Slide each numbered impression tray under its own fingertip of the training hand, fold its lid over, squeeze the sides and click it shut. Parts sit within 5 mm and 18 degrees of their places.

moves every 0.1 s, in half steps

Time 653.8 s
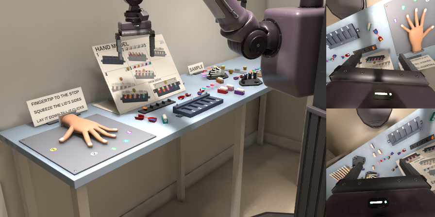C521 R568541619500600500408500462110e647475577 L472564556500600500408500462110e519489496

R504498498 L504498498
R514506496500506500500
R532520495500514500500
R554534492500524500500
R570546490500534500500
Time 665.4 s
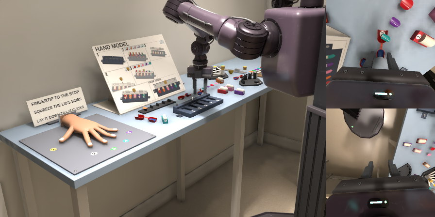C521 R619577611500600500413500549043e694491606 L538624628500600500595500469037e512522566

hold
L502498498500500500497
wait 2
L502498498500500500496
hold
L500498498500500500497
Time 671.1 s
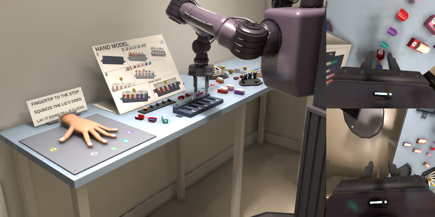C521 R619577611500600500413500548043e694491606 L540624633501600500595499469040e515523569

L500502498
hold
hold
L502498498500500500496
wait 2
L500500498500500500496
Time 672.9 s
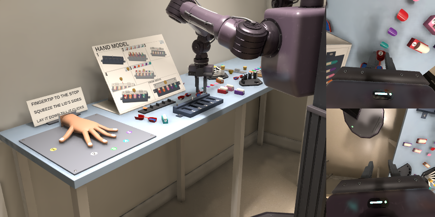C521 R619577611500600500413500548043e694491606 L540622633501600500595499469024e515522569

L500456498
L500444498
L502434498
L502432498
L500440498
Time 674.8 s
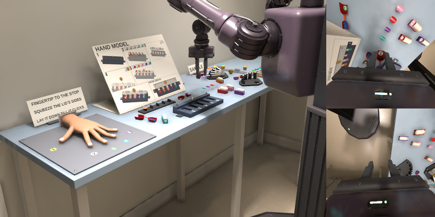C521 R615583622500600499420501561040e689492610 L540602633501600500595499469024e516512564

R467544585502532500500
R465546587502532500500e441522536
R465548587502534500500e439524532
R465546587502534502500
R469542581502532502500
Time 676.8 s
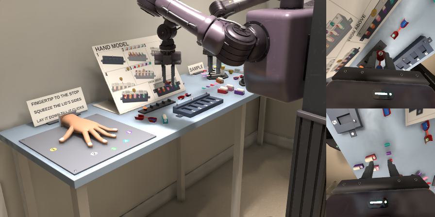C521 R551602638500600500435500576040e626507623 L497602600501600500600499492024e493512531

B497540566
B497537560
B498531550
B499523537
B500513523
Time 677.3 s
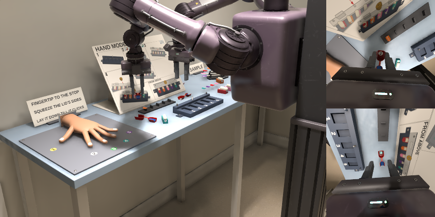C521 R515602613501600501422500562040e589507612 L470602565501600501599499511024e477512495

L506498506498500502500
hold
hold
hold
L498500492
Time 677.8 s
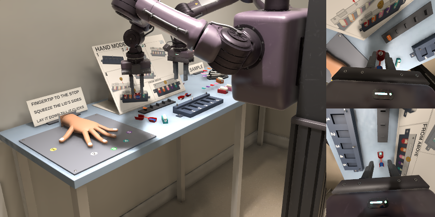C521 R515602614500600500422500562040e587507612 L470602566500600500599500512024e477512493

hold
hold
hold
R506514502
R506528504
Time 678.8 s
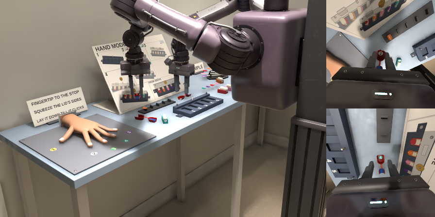C521 R516618615501600500421500561040e585517616 L470602565500600500599500512024e477512493

R502538498
R502528498
R502520498
hold
R502500500
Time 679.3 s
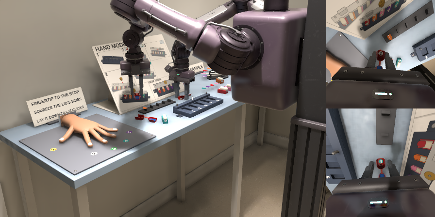C521 R516624615500600500421500561040e584521617 L470602565500600500599500512024e477512493

R502498500
hold
R502498498500500502496
hold
R502498500500500500500
hold
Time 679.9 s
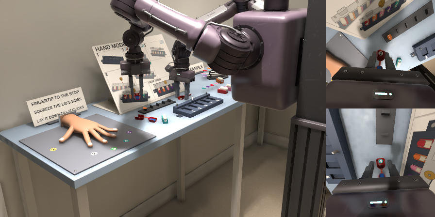C521 R516624615500600500421500561038e584521617 L470602565500600500599500512024e477512493

hold
R502500498500500500496
hold
R502498498500500500496
hold
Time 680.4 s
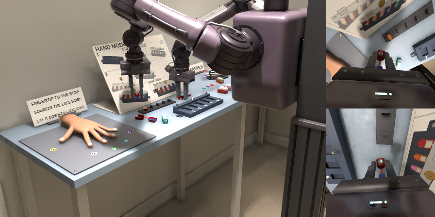C521 R516624615500600500421500561028e584521617 L470602565500600500599500512024e477512493

R500498500500500500496
hold
R502500498500500500496
hold
hold
R502496500
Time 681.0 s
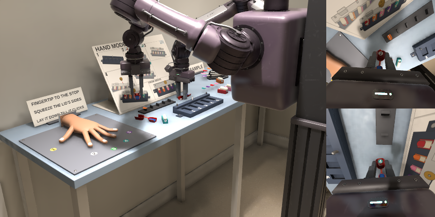C521 R516624615500600500421500561024e584521617 L470602565500600500599500512024e477512493

R502486500
R502472498
R502456498
R502444498
R502434498
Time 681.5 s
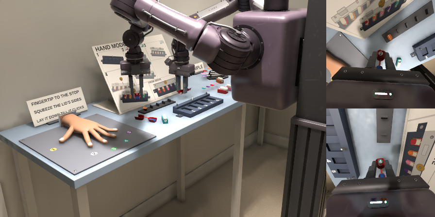C521 R516616615500600500421500561024e586516616 L470602565500600500599500512024e477512493

R502432498
R502440500
R502454500
R502474498
hold
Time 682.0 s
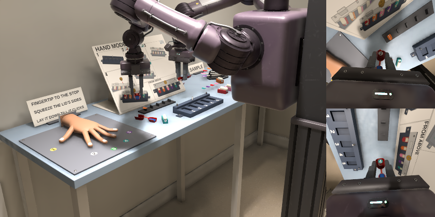C521 R516602615500600500421500561024e589510614 L470602565500600500599500512024e477512493

hold
hold
R499500484500514500500 L487498482
R497500468500530500500 L471498463
R492498452500542500500 L454498446
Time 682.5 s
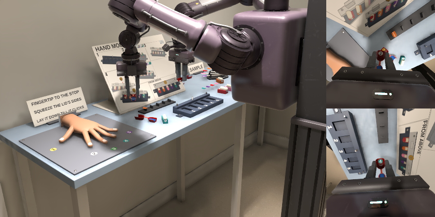C521 R516602610500600500431500573024e588510614 L465602560500600500599500512024e476512489

R490498440500550500500 L446500438
R490500432500558500500 L446500438
R490498430500562500500e471498483 L452498444
R490498432500562500500e469490477 L464498457
R490498432500562500500e469496479 L477498473
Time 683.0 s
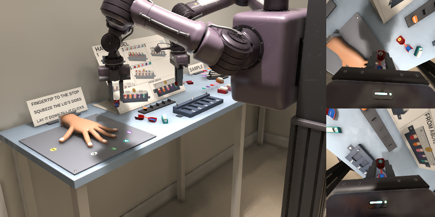C521 R512602592500600500481500598024e582511612 L452602546501600500599499512024e473513477

R490500430500562500500e467498477 L490498486
R490500432500564502500e467500477
R490498432500564502500e467496473
R492498432500562500500e467496469
R492498430500562500500e465506473
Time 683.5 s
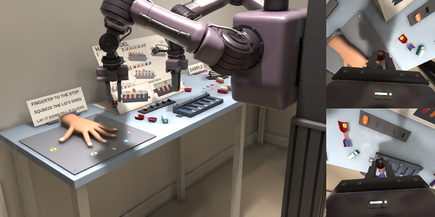C521 R509602573500600501540499592024e574509605 L451602545500600500599500512024e473513475

R490498432500562500500e465504471
R490500440498556500500e471496469
R494500450500548502500
R497498464500536500500
R499498476500524500500
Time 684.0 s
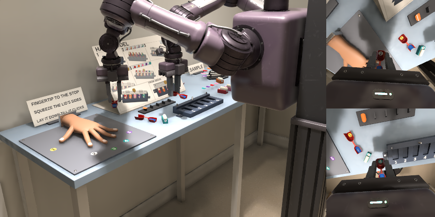C521 R506602559500600500576500566024e566510598 L451602545500600500599500512024e473513476

R500498488500512500500
L502498500
hold
R504500500
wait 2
R504498502
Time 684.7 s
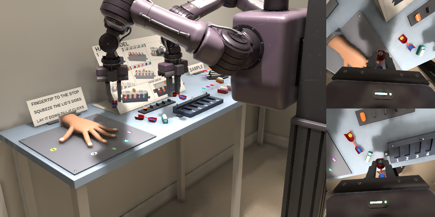C521 R506602558501600500578499563024e565511597 L451602545500600500599500512024e473513476

L504496500
hold
R504498500
hold
hold
B501502504
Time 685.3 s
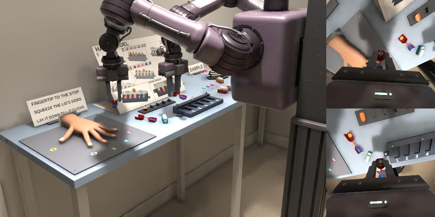C521 R506602558500600500577499563024e566511597 L451602545500600500599500512024e473513476

B504506515
B508513531
B511520546
B514525557
B516528564
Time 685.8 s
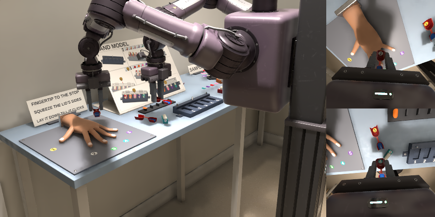C521 R487602540500600500566499575024e544511590 L435602518500600500596500528024e469513457

B516530567
B515529566
B514526560
B512522551
B509516538
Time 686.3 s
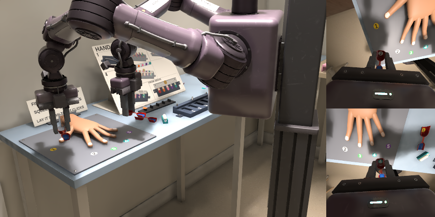C521 R466602508500600501548499588024e509511569 L420602475500600501587499549024e467513422

B505509523
hold
hold
L504498504
hold
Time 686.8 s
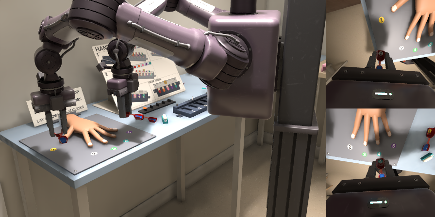C521 R465602506500600500546500589024e504511566 L420602472500600500586500551024e468513417

R500500496500500500500
R500500498
hold
hold
hold
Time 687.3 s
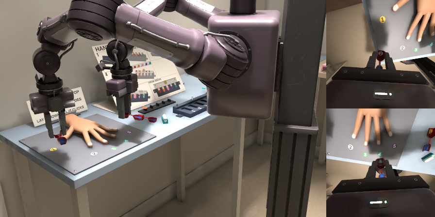C521 R465602505500600500546500589024e503511566 L420602471500600500586500551024e468513417

hold
R498514502
R494530502
R492542502
R490548504
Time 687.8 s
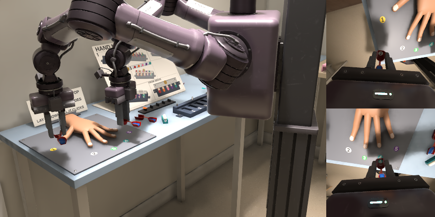C521 R463609506500600500546500589024e502514565 L420602471500600500586500551024e468513417

R490550504
R492548504
R496540504
R498530502
R502516502
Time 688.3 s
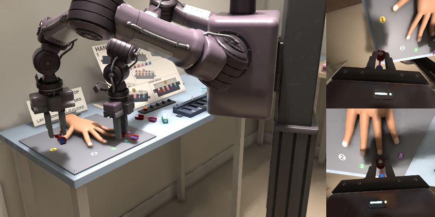C521 R461621506500600500546500589024e499521564 L420602471500600500586500551024e468513417

hold
hold
hold
R502504500
R500510500
R498512502
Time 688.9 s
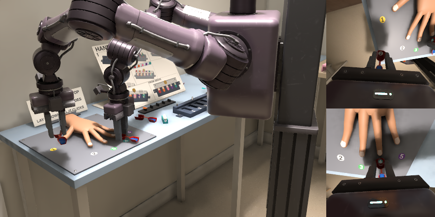C521 R461622506500600500546500589024e498522563 L420602471500600500586500551024e468513417

R496508504
R492504506
R488502510
R484502513
R484500511
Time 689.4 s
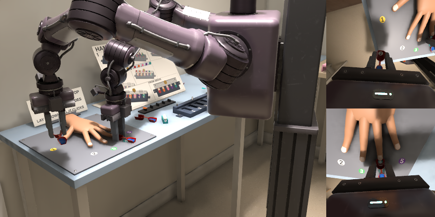C521 R457623508500600500546500589025e498523563 L420602471500600500586500551024e468513417

R486500508
R490500506
R492500506
R494500506
hold
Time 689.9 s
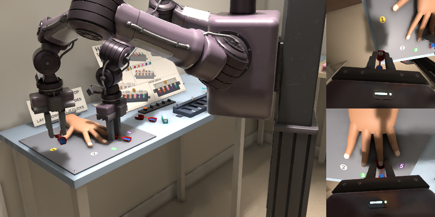C521 R454623510500600500546500589024e498523563 L420602471500600500586500551024e468513417

hold
R500498502
R502496502500500502510
hold
hold
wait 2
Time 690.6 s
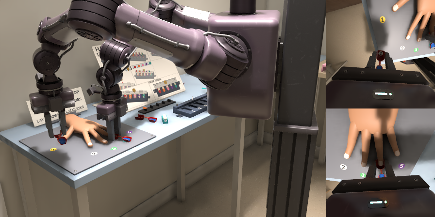C521 R454623510500600500546500589024e498523563 L420602471500600500586500551024e468513417

hold
hold
hold
R508500500
R522498491
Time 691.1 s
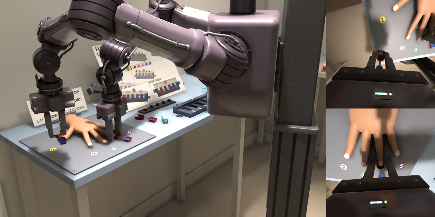C521 R454623510500600500546500589034e498523563 L420602471500600500586500551024e468513417

R535496483e502494498
R545494478
R549492476
R541494481
R530496487
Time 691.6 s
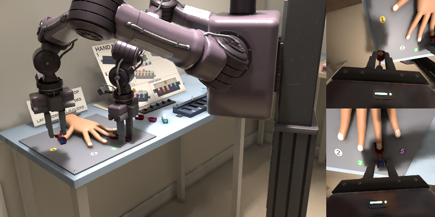C521 R465622504499600500546500589034e498522564 L420602471500600500586500551024e468513417

R518498493
hold
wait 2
R502498502500500500497
hold
hold
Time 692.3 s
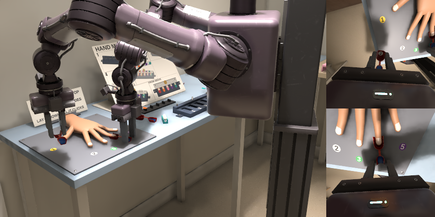C521 R467622503500600500546500589034e498522563 L420602471500600500586500551024e468513417

R502500502500500500496
hold
R502498500500500500497
R502498500
R502498502500500500497
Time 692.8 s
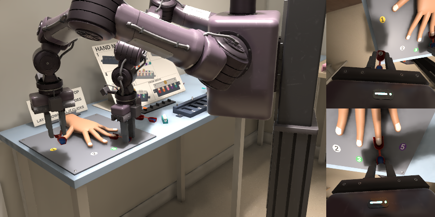C521 R467622503500600500546500589027e498522563 L420602471500600500586500551024e468513417

hold
R502498502498500500497
hold
R502500500500500500497
hold
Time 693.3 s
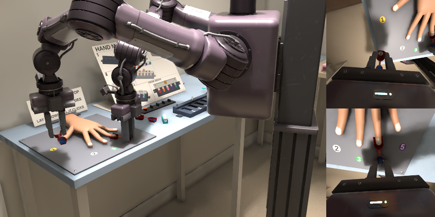C521 R467621503500600500546500589020e498522564 L420602471500600500586500551024e468513417

hold
R502496502
R502492502
R500484504
R498478504
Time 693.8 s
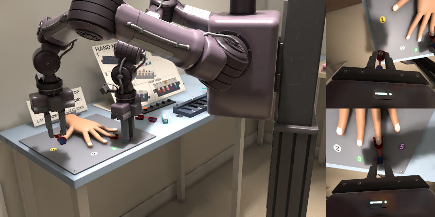C521 R467620503500600500546500589020e499521564 L420602471500600500586500551024e468513417

R492476506
R486474508
R480476513
R478482515
R477490517
